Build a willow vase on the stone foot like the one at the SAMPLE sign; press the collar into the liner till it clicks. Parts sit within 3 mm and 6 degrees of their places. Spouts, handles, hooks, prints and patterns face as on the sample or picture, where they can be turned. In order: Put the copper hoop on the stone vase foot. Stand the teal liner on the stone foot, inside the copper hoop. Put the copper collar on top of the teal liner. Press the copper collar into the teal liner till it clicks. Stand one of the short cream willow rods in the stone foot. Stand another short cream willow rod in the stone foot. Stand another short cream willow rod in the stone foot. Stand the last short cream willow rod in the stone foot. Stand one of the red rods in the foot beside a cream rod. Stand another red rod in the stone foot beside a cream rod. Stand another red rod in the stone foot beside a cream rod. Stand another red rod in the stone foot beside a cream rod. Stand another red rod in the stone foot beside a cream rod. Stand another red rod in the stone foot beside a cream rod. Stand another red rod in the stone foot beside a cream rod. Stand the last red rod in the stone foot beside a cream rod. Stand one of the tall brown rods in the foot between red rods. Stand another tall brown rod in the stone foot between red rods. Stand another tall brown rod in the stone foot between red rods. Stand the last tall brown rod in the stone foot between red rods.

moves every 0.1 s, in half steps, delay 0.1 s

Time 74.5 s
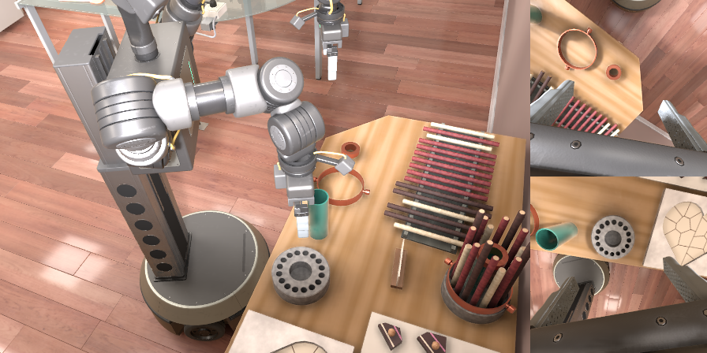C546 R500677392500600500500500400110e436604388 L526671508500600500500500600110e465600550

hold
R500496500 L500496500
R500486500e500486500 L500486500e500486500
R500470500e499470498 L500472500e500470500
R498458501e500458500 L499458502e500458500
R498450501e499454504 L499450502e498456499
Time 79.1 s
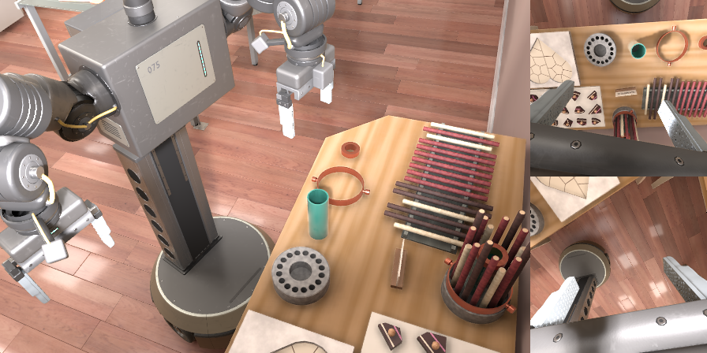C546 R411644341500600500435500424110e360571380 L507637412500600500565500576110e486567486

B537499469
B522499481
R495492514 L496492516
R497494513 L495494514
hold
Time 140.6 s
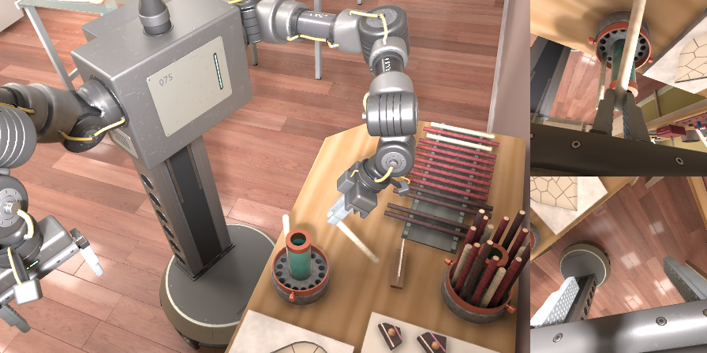C546 R409644333500600500429500429110e361571374 L513696399443582498489489401012e550627465

L427470436505488536500
L428474447505488536500
L429478457505490536500
L429482473505490536500
L429486490505490536500
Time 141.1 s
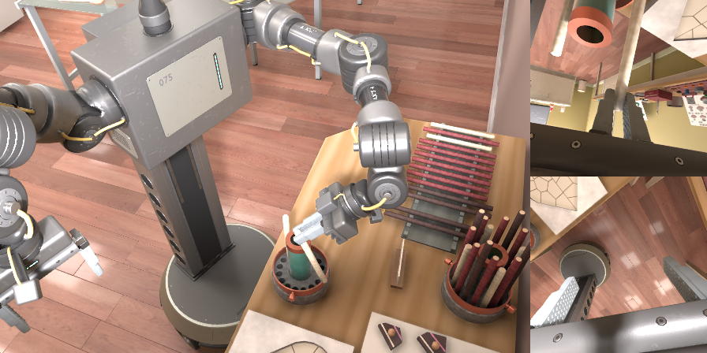C546 R409644333500600500429500429110e361571374 L494689384420559496501494400012e538634452

L439494512507490533500
L456502528505492528500
L476508533503496518500
L496514530501498510500
L506516521
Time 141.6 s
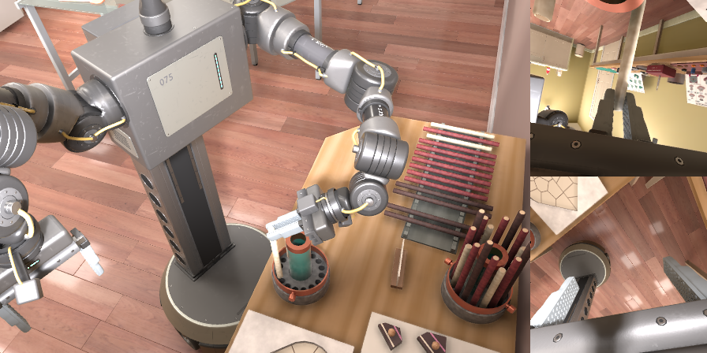C546 R409644333500600500429500429110e361571374 L482689389408539492508500400012e543654458

L511514512501500502500
L507508504
hold
L501500502
L501500502
hold
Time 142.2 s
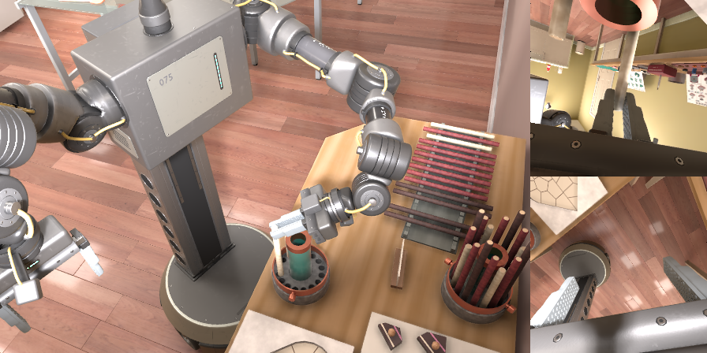C546 R409644333500600500429500429110e361571374 L483691391408538492509500400012e545657461

hold
L500512500
L500524500
L500530500
L500526500500498500500
L500522500
